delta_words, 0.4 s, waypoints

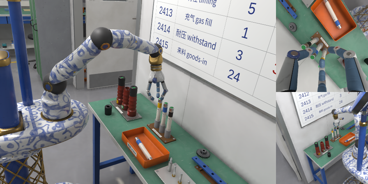R 153 581 1159, 14 98 -17, -75 22 63, 38, tips 0 -27 147, 23 14 146, -23 14 146. Base. Camera 835, 3 43 90, 100 -8 0

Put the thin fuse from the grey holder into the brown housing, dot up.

R right 51 away 35 tipaway 9 ccw 10 tipleft 9 open 1t500500500i500500500m500500500 B500500500
